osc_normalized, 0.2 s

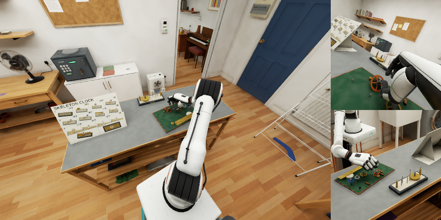R 621 -318 70, 36 39 -85, 86 23 46, 9, tips 24 45 155, 25 88 156, 9 62 105, -14 57 94, -30 56 84. Camera 11 112 783, 60 -36 -72, -52 -86 0

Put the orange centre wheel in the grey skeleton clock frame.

[0.003, 0.027, -0.039, 0.000, 0.000, 0.000, 0.87, 0.000, 0.000, 0.000, 0.000, 0.000, 0.000, 0.000, 0.000, 0.000, 0.000, 0.000, 0.000, 0.000, 0.000, 0.000]
